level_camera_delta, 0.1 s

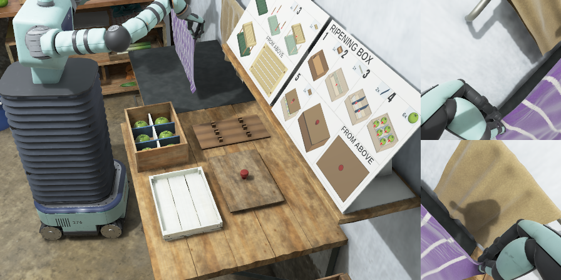R -57 833 1702, 0 100 0, 96 0 28, 0, tips 12 30 104, 17 35 103, 4 35 104. L -178 834 2113, 0 100 0, -96 0 -28, 0, tips 13 -27 103, 18 -37 104, 4 -36 104. Base. Camera 1149, 0 63 78, 100 0 0

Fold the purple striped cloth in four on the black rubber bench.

R500501499500500500500t507536478i496478484m501490493 L500501501500500500500t506464479i495524483m501512492
